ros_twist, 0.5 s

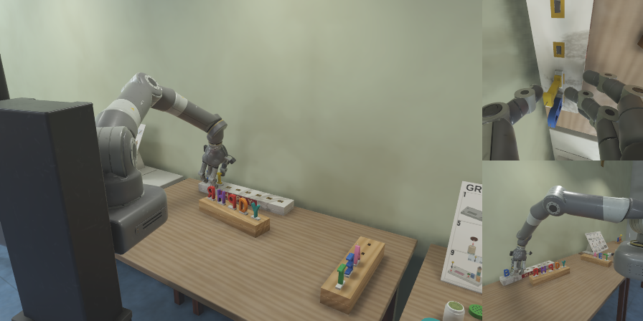R 831 138 84, 30 17 -94, -93 25 -25, 32, tips 0 -43 176, 30 39 178, 0 13 178, -30 38 178. Camera -528 -602 680, 86 39 -32, 41 -91 -2

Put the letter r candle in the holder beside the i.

twist: {linear: {x: -0.017, y: -0.017, z: 0.114}, angular: {x: -0.11, y: 0.01, z: 0.69}}
gripper: {position: 0.032}
thumb: {thumb_x: 0.000, thumb_y: 0.000, thumb_z: 0.000}
index: {index_x: 0.000, index_y: 0.000, index_z: 0.000}
middle: {middle_x: 0.000, middle_y: 0.000, middle_z: 0.000}
ring: {ring_x: 0.000, ring_y: 0.000, ring_z: 0.000}
